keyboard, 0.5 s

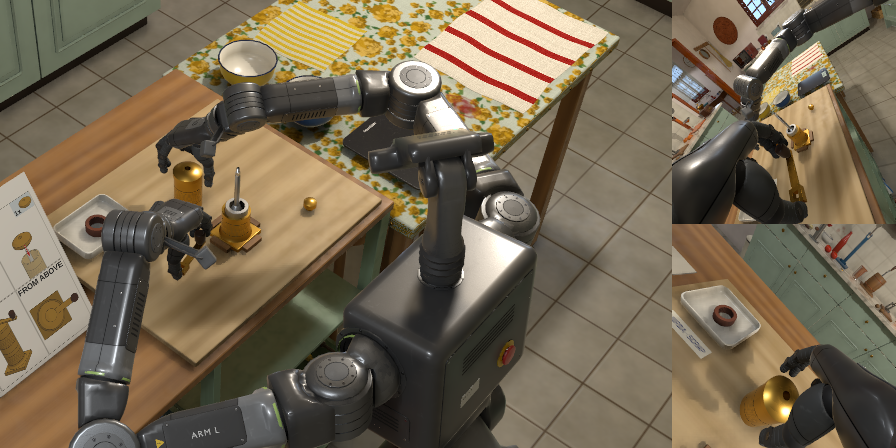R -141 1478 1523, 0 100 0, -92 0 39, 76, tips 15 3 125, 23 92 126, 6 95 125, -10 41 66, -21 39 59. L -110 1331 1192, 7 98 19, -35 21 -91, 68, tips 16 -6 125, 24 -93 125, 6 -85 125, -10 -43 56, -22 -42 51. Base. Camera 1571, 7 72 69, 100 -9 0

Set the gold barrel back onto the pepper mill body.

R> f17 x35 thumb 0 10 0 index 0 -20 0 middle 0 -20 0 L> x15
